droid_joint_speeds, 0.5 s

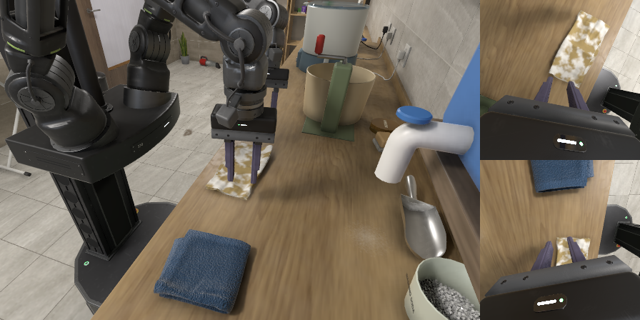R joints -31 27 -32 98 -5 60 82, 521 -191 957, -1 3 -100, -98 -21 0, 36. L joints -21 23 -7 106 -1 48 -64, 500 46 956, 6 -30 -95, -98 -21 0, 35. Torso joints 544. Camera 648 -600 1296, -25 78 -58, 95 32 2

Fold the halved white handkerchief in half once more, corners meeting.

[0.26, 0.07, 0.24, -0.17, 0.03, 0.15, -0.92, 0.55, -0.42, -0.30, -0.23, 0.55, -0.23, -0.51, 1.21, 0.55, 0.000]
